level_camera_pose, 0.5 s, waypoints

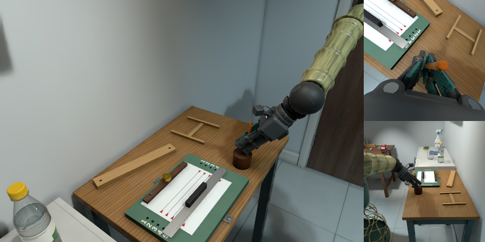R 179 516 666, -61 78 17, 27 0 96, 6. Base. Camera 1375, -2 53 85, 100 4 0
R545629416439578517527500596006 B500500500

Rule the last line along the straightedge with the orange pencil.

R546618416439578517527500596000
